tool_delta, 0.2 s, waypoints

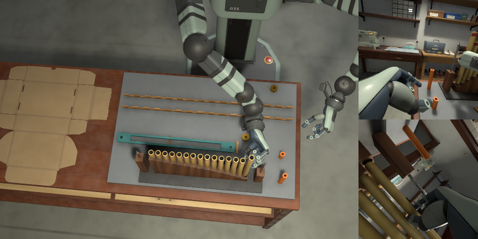R 162 1475 359, -58 1 -82, 82 0 -58, 6, tips 13 26 104, 13 51 105, 6 38 53, -9 36 47. L 375 1518 487, -80 54 -25, -24 10 97, 20, tips 13 -17 104, 13 -62 105, 5 -37 62, -9 -34 55. Base. Camera 1664, -5 94 33, 100 5 0

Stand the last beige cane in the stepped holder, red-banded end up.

R501501501500501501494t501509498i501491497m500500500r500500500 L500500500500500500501t500500500m500500500r500500500
